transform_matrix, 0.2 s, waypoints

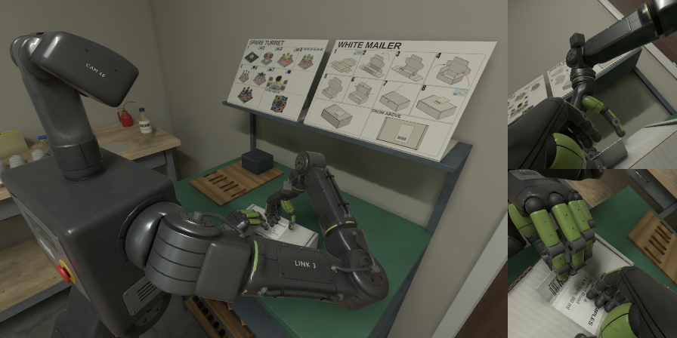R 414 -187 982, -7 -22 -97, 0 97 -22, 45, tips 15 18 125, 23 80 126, 4 76 125, -12 76 122, -28 78 109. L 341 -159 994, 78 -37 -50, -45 21 -87, 20, tips 12 -26 125, 21 -61 126, 4 -61 125, -12 -61 121, -27 -64 109. Base. Camera -118 -460 1501, 72 51 -48, 57 -82 -1
right matrix: -0.998 -0.003 -0.069 0.414 0.013 0.974 -0.225 -0.187 0.068 -0.225 -0.972 0.982; gripper: 0.045; thumb: 0.015 0.018 0.125; index: 0.023 0.080 0.126; middle: 0.004 0.076 0.125; ring: -0.012 0.076 0.122; little: -0.028 0.078 0.109
left matrix: -0.422 -0.455 0.784 0.341 -0.907 0.209 -0.367 -0.159 0.002 -0.866 -0.501 0.994; gripper: 0.020; thumb: 0.012 -0.026 0.125; index: 0.021 -0.061 0.126; middle: 0.004 -0.061 0.125; ring: -0.012 -0.061 0.121; little: -0.027 -0.064 0.109
base: 0.000 0.000 0.000

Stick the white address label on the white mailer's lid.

right matrix: -0.997 0.003 -0.073 0.415 0.021 0.969 -0.245 -0.190 0.070 -0.246 -0.967 0.974; gripper: 0.051; index: 0.022 0.086 0.126; middle: 0.004 0.081 0.128; little: -0.027 0.078 0.109
left matrix: -0.427 -0.454 0.782 0.313 -0.904 0.209 -0.373 -0.159 0.006 -0.866 -0.500 1.003; gripper: 0.005; thumb: 0.015 -0.037 0.123
